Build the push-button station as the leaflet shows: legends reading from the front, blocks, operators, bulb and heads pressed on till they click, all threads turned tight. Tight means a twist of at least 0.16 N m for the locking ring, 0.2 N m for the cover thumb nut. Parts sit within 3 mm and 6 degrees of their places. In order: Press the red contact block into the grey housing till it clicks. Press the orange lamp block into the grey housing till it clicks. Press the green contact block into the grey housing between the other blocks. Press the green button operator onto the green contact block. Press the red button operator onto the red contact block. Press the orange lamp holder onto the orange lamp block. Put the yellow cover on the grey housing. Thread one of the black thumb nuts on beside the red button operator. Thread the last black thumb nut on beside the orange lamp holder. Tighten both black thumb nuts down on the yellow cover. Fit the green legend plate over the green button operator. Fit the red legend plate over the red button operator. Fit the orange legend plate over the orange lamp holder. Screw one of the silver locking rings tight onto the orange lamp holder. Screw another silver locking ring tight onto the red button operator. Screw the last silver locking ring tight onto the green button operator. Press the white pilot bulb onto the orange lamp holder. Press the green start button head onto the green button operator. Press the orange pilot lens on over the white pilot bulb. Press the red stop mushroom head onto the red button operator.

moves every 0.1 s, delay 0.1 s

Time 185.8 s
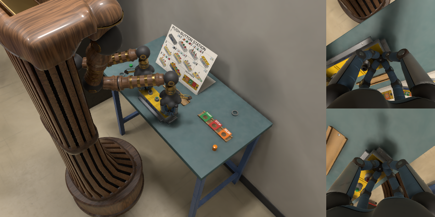C551 R516845523500600500417500443012t500481677i516504676m511513675r481509677e412780519 L477845575500600500418500557018t500519677i519501678m499482677r481498678e374792571

Lt499484491i477509486r523493485
hold
Rt501516491i482505489
R499499499500500500500 Lt499484490i477508485r523494485
Lt499484490r523495485
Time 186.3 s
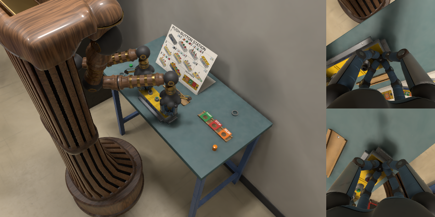C551 R516845523500600500416500446012t500481677i516504676m511513675r481509677e412779520 L477845575500600500418500557018t500519678i519501678m499482677r481498678e374792571

Rt501516491i482504489 Lt499484491
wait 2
R499499499500500500500
Ri483502490m490485490 Lt499484491i477507486r523496486
Ri484501490m489486490
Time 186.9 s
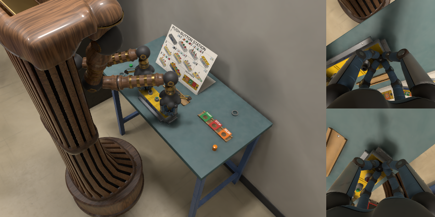C551 R516845523501600500417501445012t500481678i516503676m511512675r481509677e411779520 L477845575500600500418500557018t500519678i519501678m499482677r481499677e374792571

Rt500517490
R500500500500502500500t500510495i491500495m494493495r516489492 Lt499490495i485504492m504513493r514498492
R500500501500504501500t500502499i500498499m497501499r503498499 Lt500498499i497501499m501502499r503499499
R500500502499504501500t500499500i503497500m497504500r499500500 L499498499500500500500t500501500i501500500m500499500r499500500
Rt500498500i504497500m496505500r498499500 L499497499500498500500t500501500i502501500m501499500r499499500
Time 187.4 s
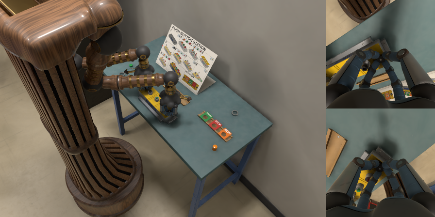C551 R516845523500600500415500447014t500481678i517502676m511514675r481511677e412779520 L477845574500600500418500557020t500520678i519500678m498481678r480500678e374792571

R499498501t500497500i504497500m496504500r497497500 L499495499500495500500t500502499i502501499m501498499r499499499
R499492500t500496500i504499500m497504500r497497500 L499493500500489500500t500502499i502501499m501498499r499499499
R502486500500496500500t500495501i506499501m495508502r494495501 L499494500500481500500t500505500i506500500m501494500r496500499
R510484500500486500500t500495501i506499502m493509503r494494501 L499497499500472500500i506499501m501494501r495501500
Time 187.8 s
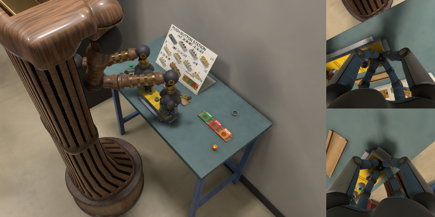C551 R516843524500600499415500447023t500477678i522499676m508520675r477509677e412779521 L477843575500600500411500546025t500523677i522501677m499479677r478499678e375792571

R519486499501475500500i505499502m493508503r496494501 L499500499500466500500r495501501
R527492499501465500500r498495501 L500502500500465500500m500497501
R530497499500460500500i502500501m497502501 L500504499500466500500t500501501
R530499499500458500500 L500505499500469500500m500499501
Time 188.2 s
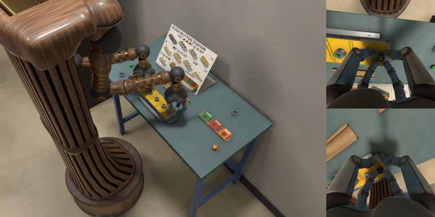C551 R526838524501600499445500416036t500473679i527499678m501528678r472502678e422785511 L477843575500600500400500496034t500527678i527500678m500473678r473500678e375792571

R528501499501457500500r500499500 L499505500500477500500
R526502499501457500500i500501500 L498502500500489500500
R525501500501457500500m500499500 L498500500500497500500i502499501
R525501500501457500500
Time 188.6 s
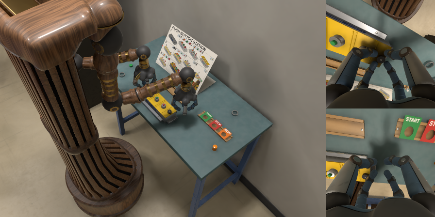C551 R539839524501600500509499400037t500473679i528499679m499529678r472500679e439791497 L477845574499600500405500468036t500528679i526501678m500472679r473500678e375792571

R525502500501457500500
R525502500501458500500 Li503499502
R525501500501458500500
R525501500501457500500 Li504499502
